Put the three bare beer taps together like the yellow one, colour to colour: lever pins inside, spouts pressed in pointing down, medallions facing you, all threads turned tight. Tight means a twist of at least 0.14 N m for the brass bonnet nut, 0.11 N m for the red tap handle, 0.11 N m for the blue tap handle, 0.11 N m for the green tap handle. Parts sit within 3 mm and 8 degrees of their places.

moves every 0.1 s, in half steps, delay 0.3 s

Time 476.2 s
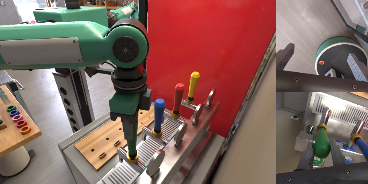C533 R494569315500600501534499594031e401519322 L511650561500600500502500400110e485529622

R497504500500606500500
R497504500499608501500
R497504500500608503500
R497504500500606500500
R494504500500602500500e503490503
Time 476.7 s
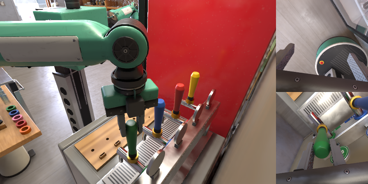C533 R494569316500600501597500523031e401517322 L511650561500600500502500400110e485529621

R494504500500582500500
R496504502500556503500
R497504500500534503500
R494504500501520501500
R494504500
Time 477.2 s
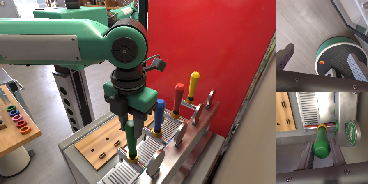C533 R494569316500600501578500437031e401515323 L511650561500600500502500400110e485529622

R494504500500506500500
hold
hold
R494504500501486501500
R494504500501470501512
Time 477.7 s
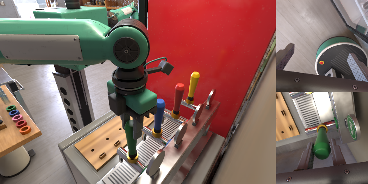C533 R494569316500600501567501426031e401515323 L511650561500600500502500400110e485529622

R494504500501476501500
hold
R499498499500498500500
R499494501
R499480501
